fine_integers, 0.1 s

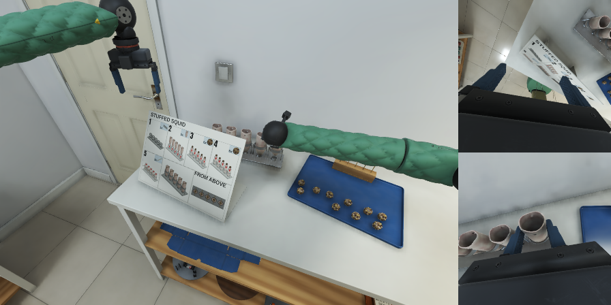R 864 -210 131, 74 -27 -62, -34 -94 0, 44. L 806 299 374, 0 0 -100, 0 -100 0, 110. Base. Camera 151 1 637, 77 0 -63, 0 -100 0
86362,-21031,13104,26552,-4664,12882,4410,80589,29943,37438,-31412,2,25,11000,0,0,0

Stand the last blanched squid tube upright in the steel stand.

86273,-21049,12818,26546,-4650,12880,3445,80584,29943,37437,-31407,2,9,11000,-1,-1,2
